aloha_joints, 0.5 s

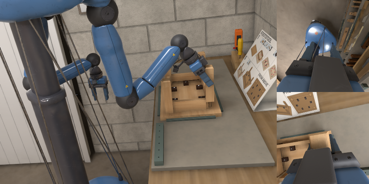R joints 19 0 128 -16 -100 24, 450 -406 182, 34 -41 -85, -76 -65 0, 40. L joints -20 -30 131 0 -102 54, 242 157 39, 0 0 -100, 57 -82 0, 56. Torso joints 704. Base. Camera -554 -1066 753, 59 67 -44, 70 -70 -13
[-0.344, -0.516, 2.291, 0.002, -1.776, 0.948, 0.60, 0.327, 0.002, 2.231, -0.283, -1.737, 0.423, 0.42, 0.704, 0.000, 0.000, 0.000]

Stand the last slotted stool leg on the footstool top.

[-0.342, -0.517, 2.292, 0.003, -1.775, 0.946, 0.60, 0.325, -0.007, 2.225, -0.282, -1.723, 0.430, 0.32, 0.704, 0.000, 0.000, 0.000]
